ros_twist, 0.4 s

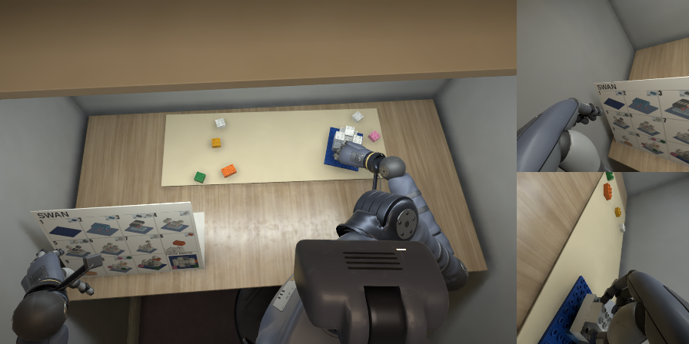R 249 -491 71, 28 -50 -82, 88 47 1, 26, tips 15 19 124, 15 75 125, 6 44 73, -10 42 63, -22 40 57. L 504 313 340, 0 0 -100, -100 0 0, 96, tips 15 12 123, 21 -106 124, 4 -106 125, -13 -107 122, -28 -104 102. Camera 167 85 1098, 24 -29 -93, -74 -68 2

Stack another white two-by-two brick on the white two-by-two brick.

right_twist: {linear: {x: 0.013, y: 0.003, z: 0.063}, angular: {x: 0.02, y: 0.01, z: 0.03}}
right_gripper: {position: 0.026}
right_thumb: {thumb_x: 0.000, thumb_y: 0.000, thumb_z: 0.000}
right_index: {index_x: 0.000, index_y: 0.000, index_z: 0.000}
right_middle: {middle_x: 0.000, middle_y: 0.001, middle_z: 0.003}
right_ring: {ring_x: 0.000, ring_y: -0.002, ring_z: 0.003}
right_little: {little_x: 0.002, little_y: 0.000, little_z: 0.003}
left_twist: {linear: {x: 0.000, y: 0.000, z: 0.000}, angular: {x: 0.00, y: 0.00, z: 0.00}}
left_gripper: {position: 0.096}
left_thumb: {thumb_x: 0.000, thumb_y: 0.000, thumb_z: 0.000}
left_index: {index_x: 0.000, index_y: 0.000, index_z: 0.000}
left_middle: {middle_x: 0.000, middle_y: 0.000, middle_z: 0.000}
left_ring: {ring_x: 0.000, ring_y: 0.000, ring_z: 0.000}
left_little: {little_x: 0.000, little_y: 0.000, little_z: 0.000}
